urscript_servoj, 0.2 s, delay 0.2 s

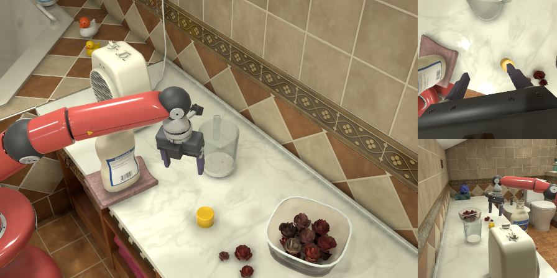R joints 56 45 44 47 -25 91 -59, 568 -371 159, 11 5 -99, 57 -82 2, 83. Torso joints 190. Camera 99 -1112 1004, 45 61 -65, 80 -60 0
servoj([0.9784, 0.7879, 0.7751, 0.8275, -0.4285, 1.5942, -1.0328])
rq_move(62)
set_torso([0.190])

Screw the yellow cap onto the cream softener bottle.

servoj([0.9624, 0.9462, 0.7209, 0.6578, -0.5656, 1.6607, -1.4368])
